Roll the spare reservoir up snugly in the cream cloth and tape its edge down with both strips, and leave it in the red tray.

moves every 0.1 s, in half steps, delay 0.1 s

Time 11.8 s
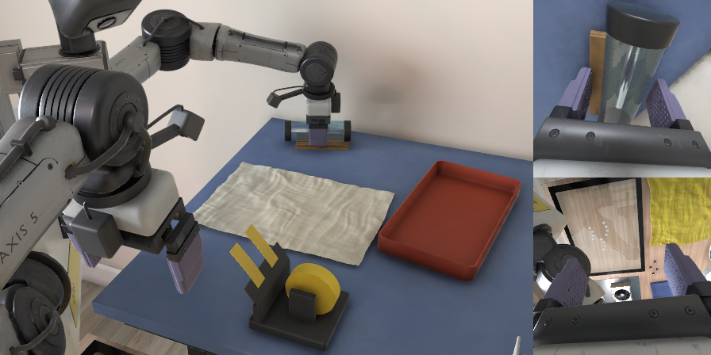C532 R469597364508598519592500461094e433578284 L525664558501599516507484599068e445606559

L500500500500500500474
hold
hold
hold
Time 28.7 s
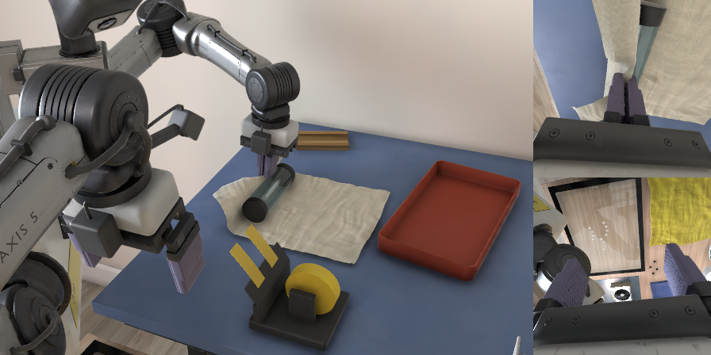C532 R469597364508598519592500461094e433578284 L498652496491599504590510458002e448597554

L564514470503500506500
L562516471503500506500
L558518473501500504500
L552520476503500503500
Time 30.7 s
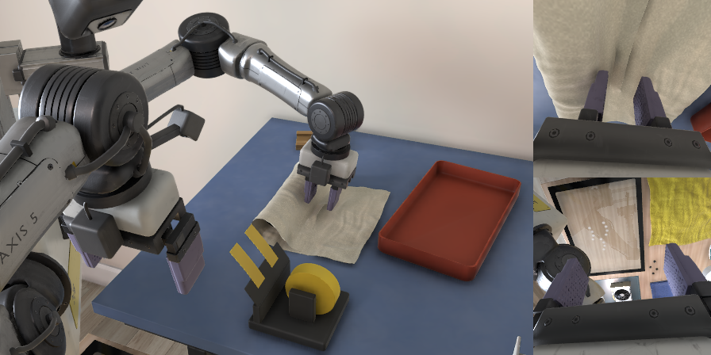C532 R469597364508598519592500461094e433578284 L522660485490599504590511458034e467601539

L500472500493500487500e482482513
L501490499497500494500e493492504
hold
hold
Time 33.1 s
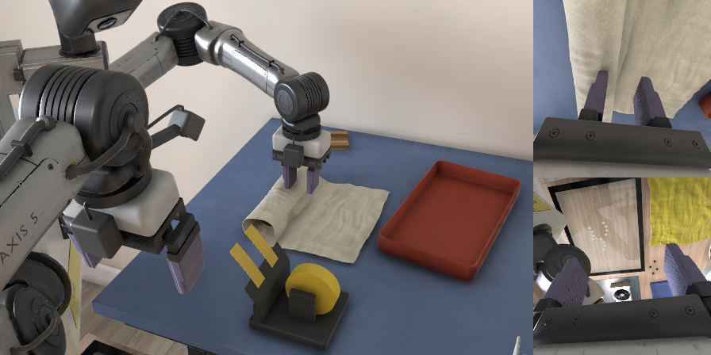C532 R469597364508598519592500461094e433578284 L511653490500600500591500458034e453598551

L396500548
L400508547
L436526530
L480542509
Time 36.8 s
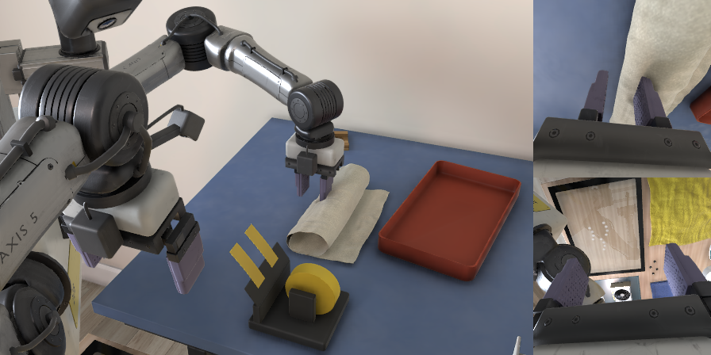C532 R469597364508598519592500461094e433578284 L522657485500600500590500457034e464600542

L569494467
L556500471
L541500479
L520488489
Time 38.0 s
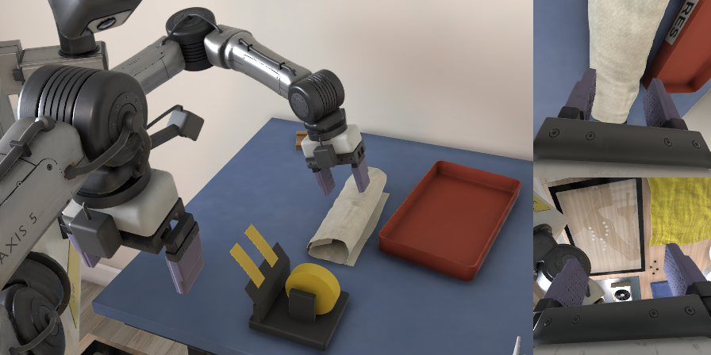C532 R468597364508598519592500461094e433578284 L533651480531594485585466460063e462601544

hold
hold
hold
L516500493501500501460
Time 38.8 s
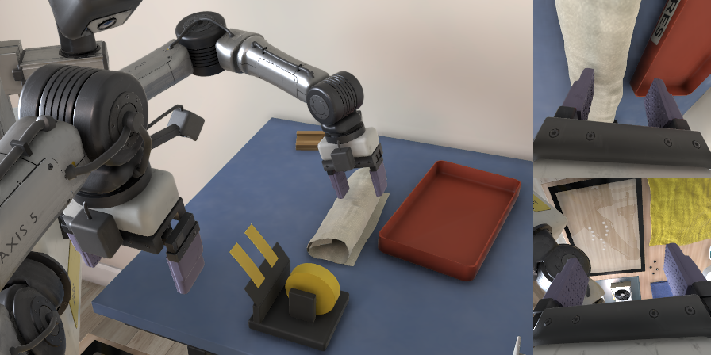C532 R469597364508598519592500461094e433578284 L543651475527595487586470459053e470602535

L544528479503498508500
L511532497506500511500
L482524510507500516500e506498491
L458510520510500521500
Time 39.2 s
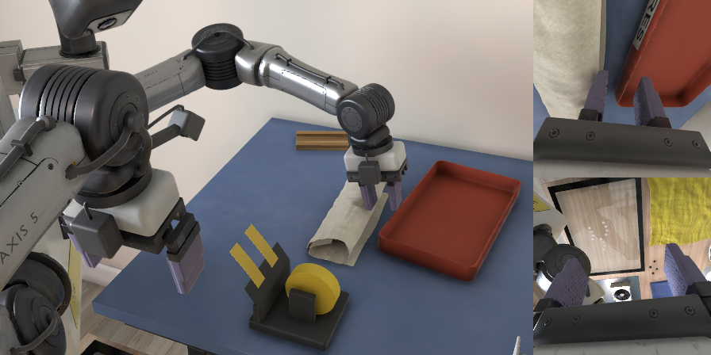C532 R469597364508598519592500461094e433578284 L547657473519598491589479459033e475604529

L444500526513500527500
L435498531513500527500
L429498531510500521500
L427500534506500511500e462486544
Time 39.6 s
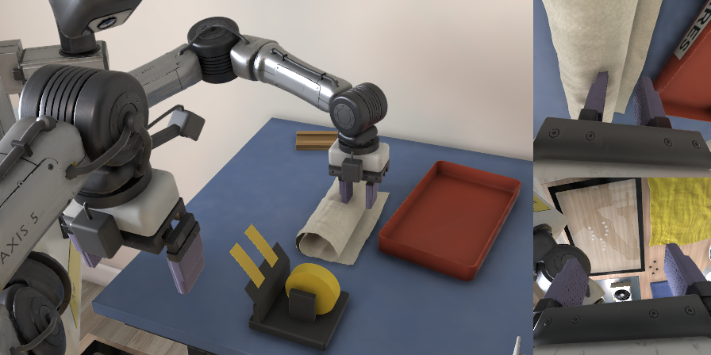C532 R469597364508598519592500461094e433578284 L535656479502600499591498458034e472601532

L425502536e454488553
L425504536e449494557
L425504533e448498555
L429500531e446496551
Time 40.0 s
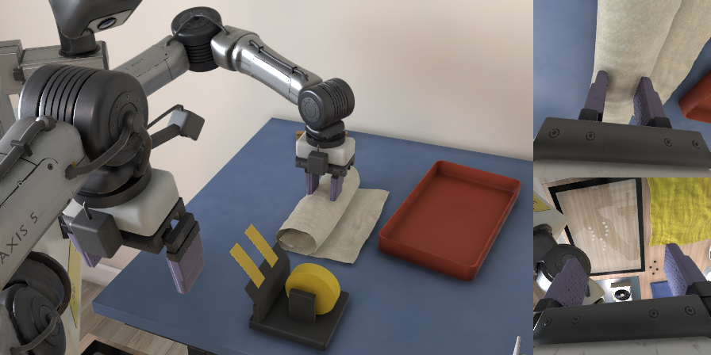C532 R469597364508598519592500461094e433578284 L519657486500600500591500458034e462599544

L432500531e449500545
L444506526e459504536
L459502519e470502524
L480490509500500503500e484490507
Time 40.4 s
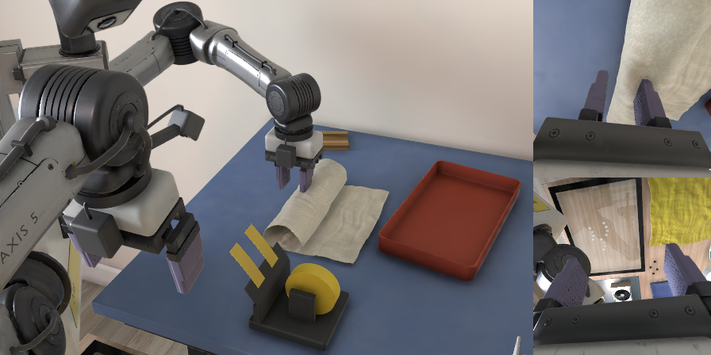C532 R469597364508598519592500461094e433578284 L507656492501600500591499458034e453599552

L501476499503500506532e503484492
L530474487509500520500
L547482479516500532500
L549490476516500532500
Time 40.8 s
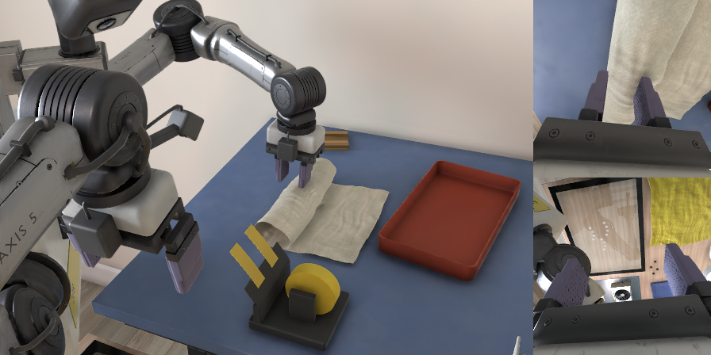C532 R468597364508598519592500461094e433578284 L512652490488599506590514458037e460596544

L537496480510500524500
L517500491506500514500
hold
hold
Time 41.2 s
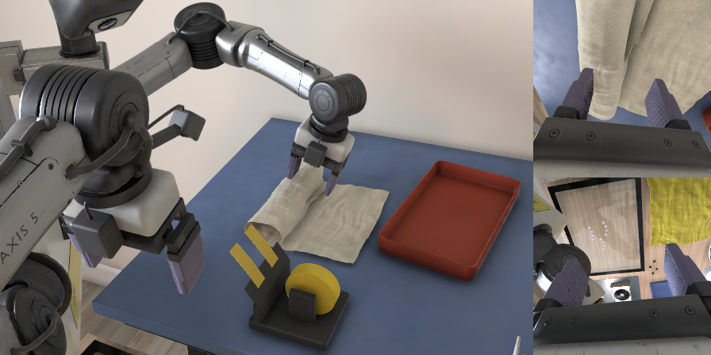C532 R469597364508598519592500461094e433578284 L516652488476596511588526460066e467596536

hold
hold
hold
hold
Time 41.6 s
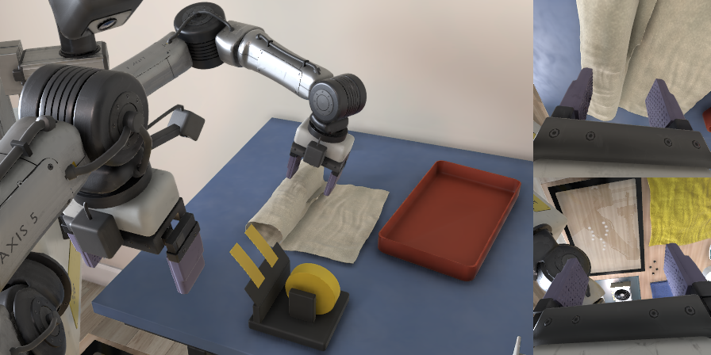C532 R469597364508598519592500461094e433578284 L517652487476597511588526459066e467596537

hold
L486506506500500500496
L470514513
L463524517
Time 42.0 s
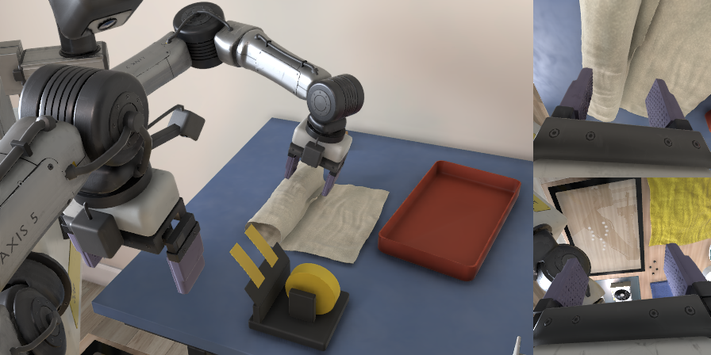C532 R469597364508598519592500461094e433578284 L515652488476597511588526459066e467596537

L468530516e482508524
L477536511e489510517
L486538506e494514511
L490540504e499516507
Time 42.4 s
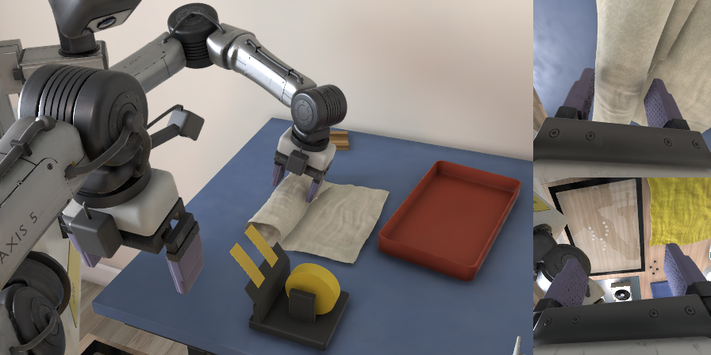C532 R469597364508598519592500461094e433578284 L508660491476597511588526459062e463599543

L493534504e500516506
L494520503
hold
hold
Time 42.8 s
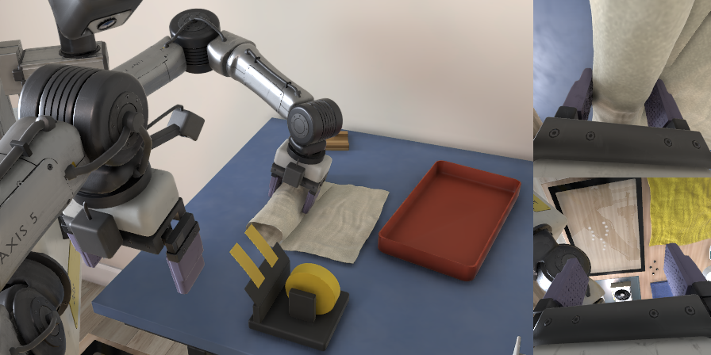C532 R469597364508598519592500461094e433578284 L507665492476597511588526459062e463601544

L501500501500502500490
L500500500500502500490
L500500500500500500490
hold
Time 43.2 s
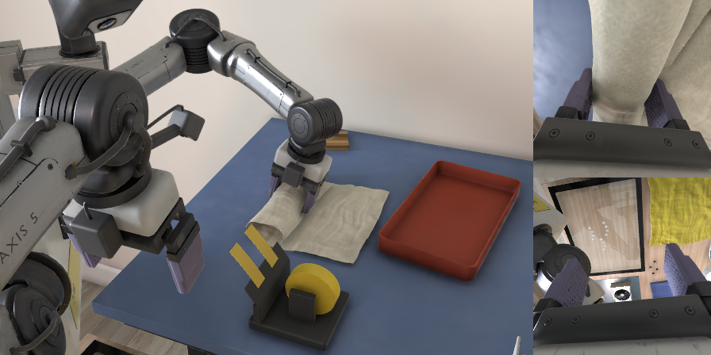C532 R469597364508598519592500461094e433578284 L507664492476597511587526459062e463601544

hold
L500500500500500500490
hold
hold
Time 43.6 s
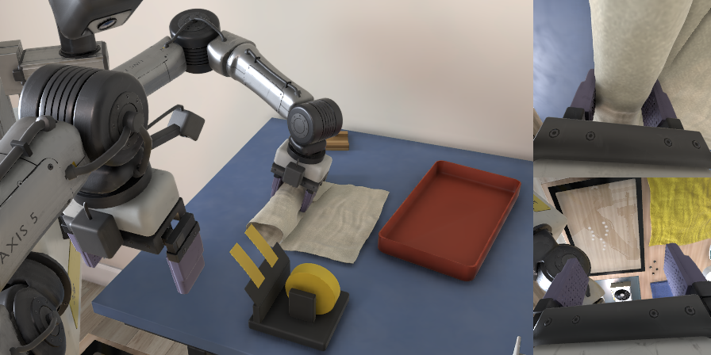C532 R469597364508598519592500461094e433578284 L507664492476597511587526459051e463601544

hold
L500500500500500500490
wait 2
L499484501
L494468503
L482460507503500503500
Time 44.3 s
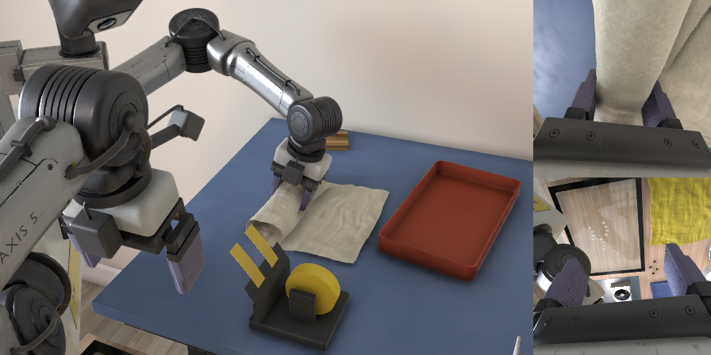C532 R469597364508598519592500461094e433578284 L507662492476597511587526459051e462600544

L468466516504500507500
L455484523504500510500
L451502524504500510500
L455514520503500508500e477500520
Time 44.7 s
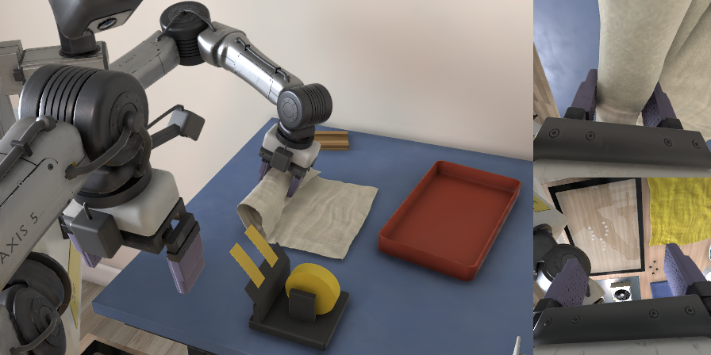C532 R469597364508598519592500461094e433578284 L499658496471595514586532460051e457599548

L465518516
L473518513
L475520511501500501500
L477518511
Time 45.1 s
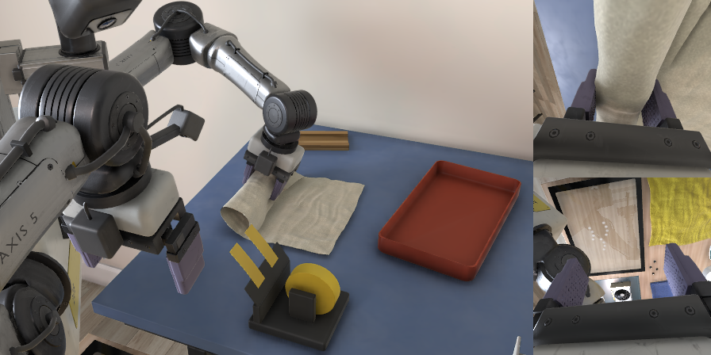C532 R469597364508598519592500461094e433578284 L493662499469594514585534460051e454599551

L479516510
L487510507
hold
L500500500
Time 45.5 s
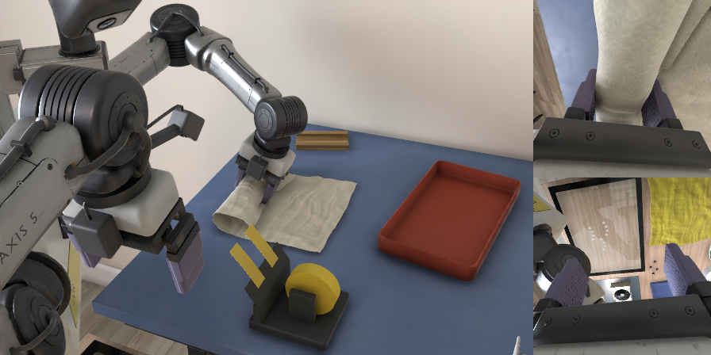C532 R469597364508598519592500461094e433578284 L489664500469594514585534460051e451601553

hold
L500502500500500500513
hold
hold
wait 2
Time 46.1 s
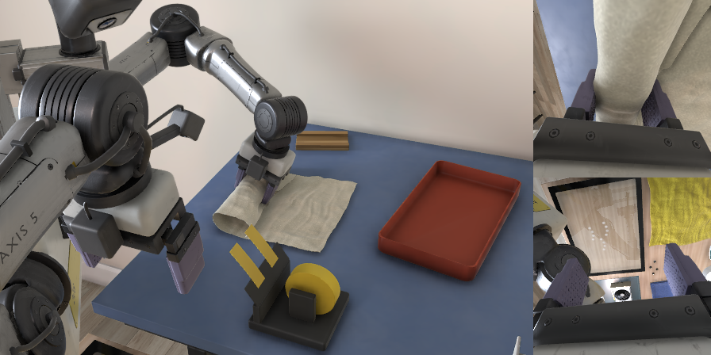C532 R469597364508598519592500461094e433578284 L489664500469594514585534460058e451601553

hold
L501496499
L506480497
L508462497499500499470
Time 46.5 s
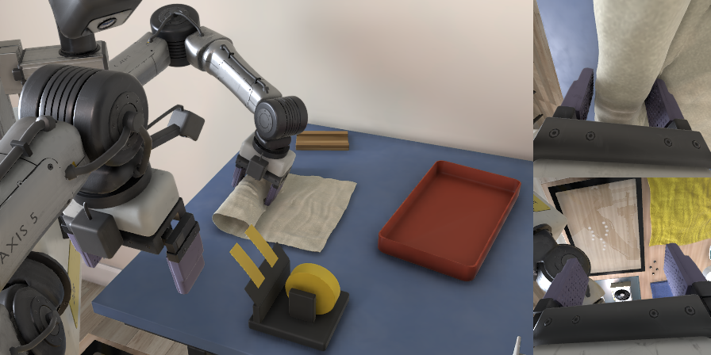C532 R469597364508598519592500461094e433578284 L490663500469594514585534460064e452601553

L493450504493500487500
L469450514487500473500e425482541
L439464530483500460500
L424488537480500458500
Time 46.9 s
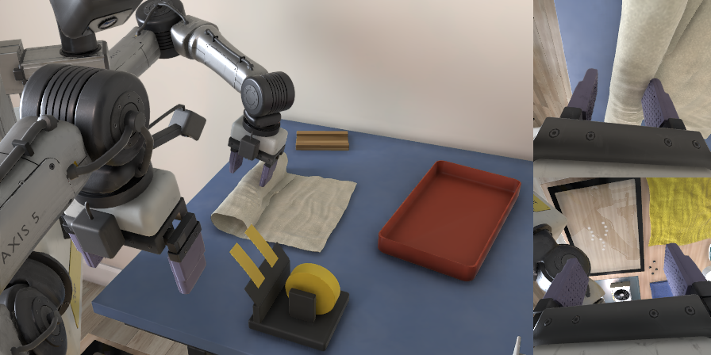C532 R469596364508598519592500461094e433578284 L484654503486599507589516458046e437598561

L449520523484500470500
L490538501494500486500
L532526484499500496500
L556500474
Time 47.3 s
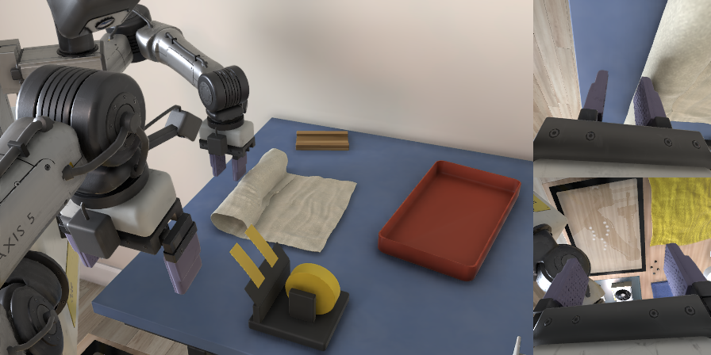C532 R468597364508598519592500461094e433578284 L480658504500600500590500457034e427604566

L566488470e566476467
L569492467e572476462
L575496464e572482459
L578500464e571490457
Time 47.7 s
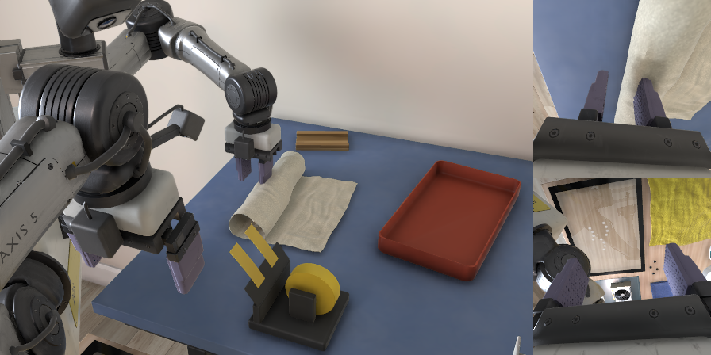C532 R469597364508598519592500461094e433578284 L494656498500600500590500457034e441600559

L578504462e571494454
L576504463
L573502466
L571500469
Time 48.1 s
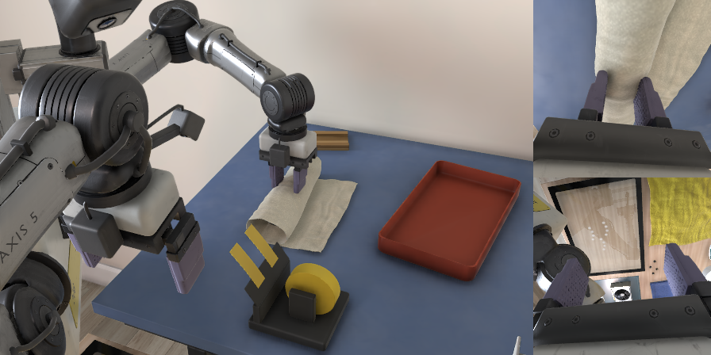C532 R469597364508598519592500461094e433578284 L510657490500600500590500457034e455599550

L558500473
L542500480
L518488490
L496474501e493482499
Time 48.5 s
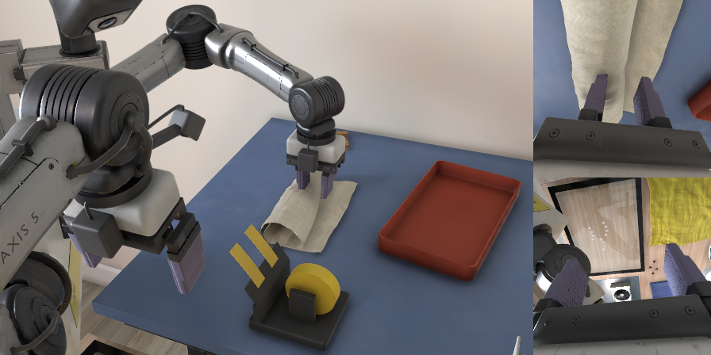C532 R469597364508598519592500461094e433578284 L519656486500600500590500457034e462599543

L462474519
L432486534
L414498541
L415504540
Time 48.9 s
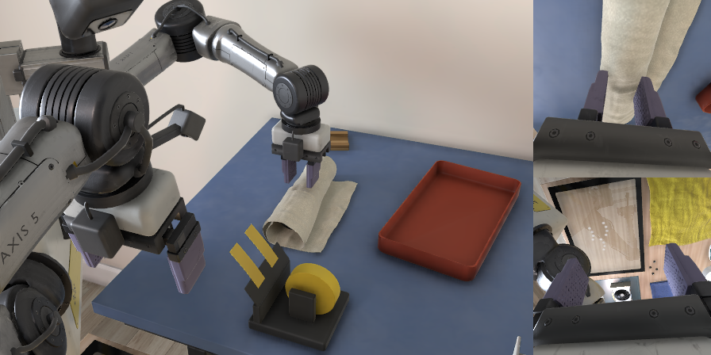C532 R469597364508598519592500461094e433578284 L508652492501600500590500457034e452597551

L432504531e444502540
L455502520
L479500510
L493502504
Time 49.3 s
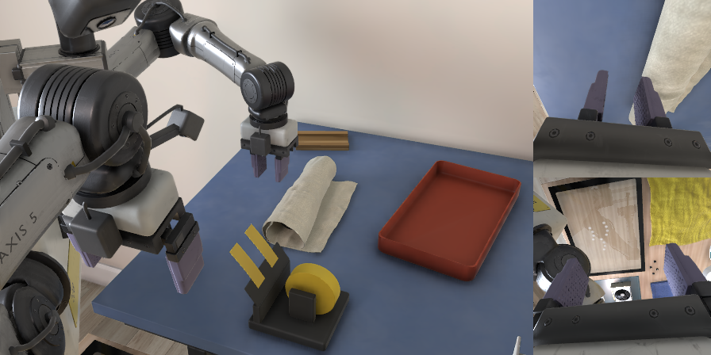C532 R469597364508598519592500461094e433578284 L497653496501600500590499457034e444598557

hold
hold
L506514497500498500500
L511528494
L523532489500498500500
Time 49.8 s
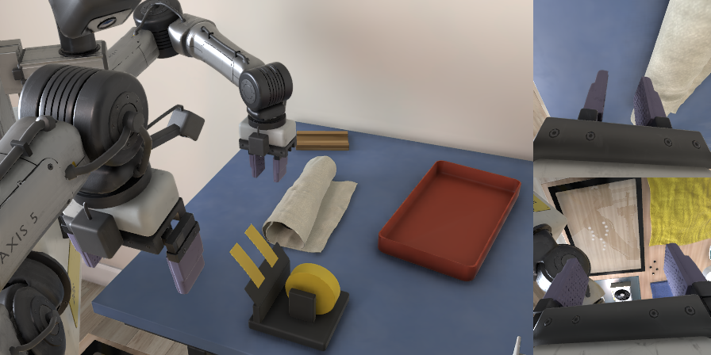C532 R469597364508598519592500461094e433578284 L498655496500600500591500458034e445599557

L534522483
L545504477
L552492476
L559490474e545488460
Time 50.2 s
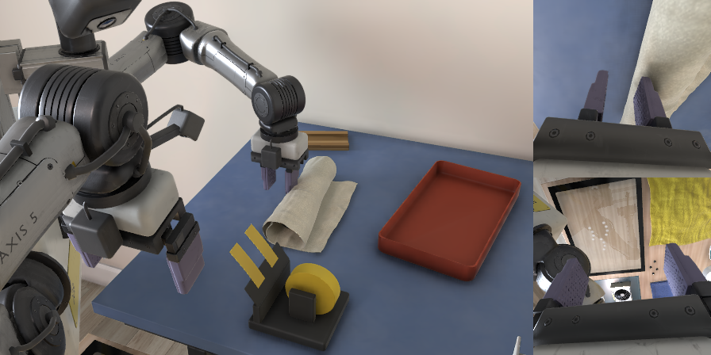C532 R469597364508598519592500461094e433578284 L505658492500600500591500459034e453600552

L564494473
L564498470
L559502471
L547504479
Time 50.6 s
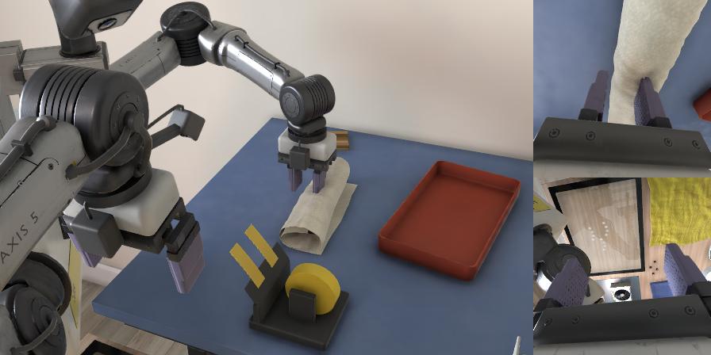C532 R469597364508598519592500461094e433578284 L517656488500600500591500459034e460599545

L532502484
L516488493
L504474499497500494540
L493474504490498479500
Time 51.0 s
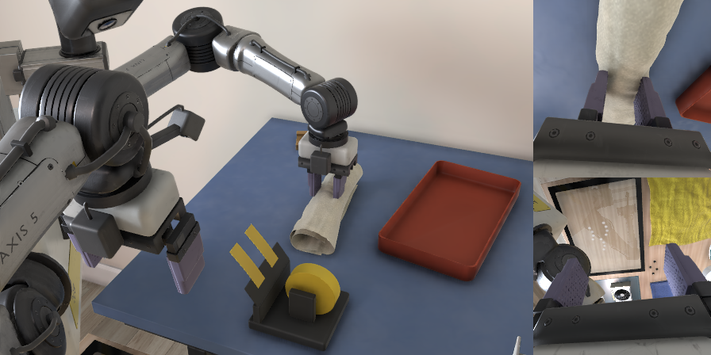C532 R469597364508598519592500461094e433578284 L524655484500600500591500459034e465599540

L487482507484498462500e445496553
L483492509480500458500
L486496506483502463500
L492498503490500479500
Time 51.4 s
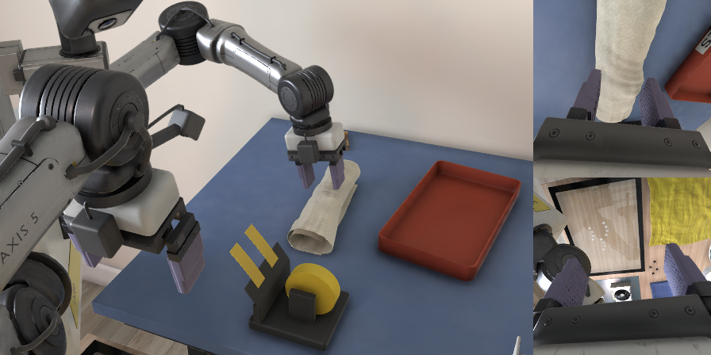C532 R469597364508598519592500461094e433578284 L522652485525596489588473461057e454600551

hold
L501500499499500499500
hold
hold
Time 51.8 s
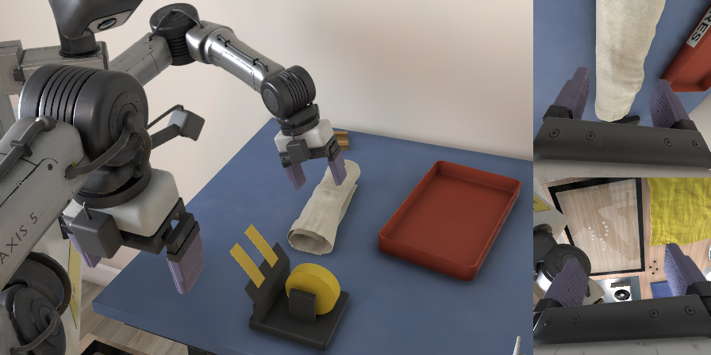C532 R469597364508598519592500461094e433578284 L521651485531594486586466462074e452600552

hold
hold
L503516500
L504532499
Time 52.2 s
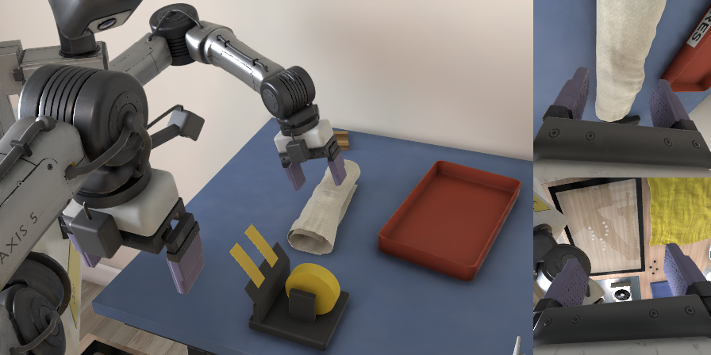C532 R469597364508598519592500461094e433578284 L521651485531594486586466462074e452601552

L506546497500498500500
L508546494
L511544494
L513536496e514510491
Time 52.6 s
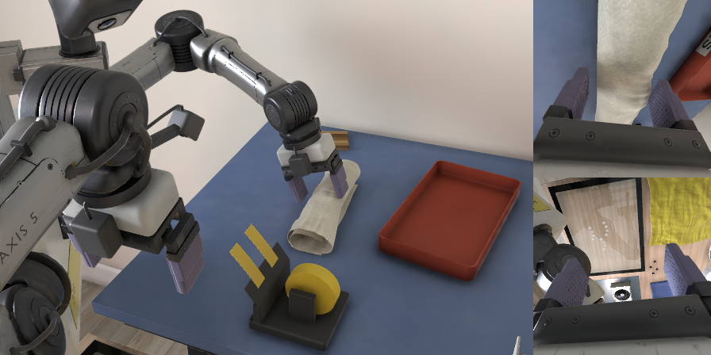C532 R469597364508598519592500461094e433578284 L523661485531594486586466462074e455606552

L508522497
hold
hold
L499500501500500500470
